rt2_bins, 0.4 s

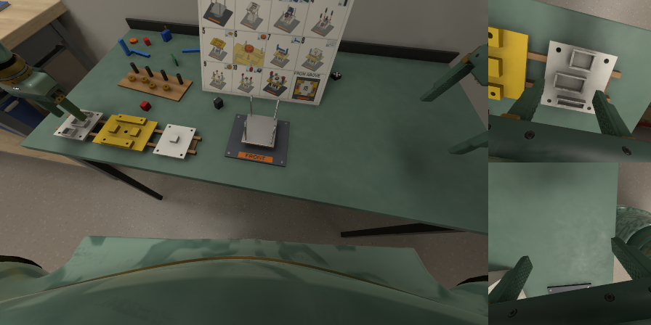R 387 -350 198, 1 0 -100, -100 5 -1, 110. L 495 523 62, -1 0 -100, 17 99 0, 67. Base. Head 2 64. Camera 176 2 423, 45 2 -90, 3 -100 0

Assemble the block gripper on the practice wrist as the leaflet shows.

0 128 128 128 128 128 128 0 128 128 108 128 127 130 101 128 128 128 128 128
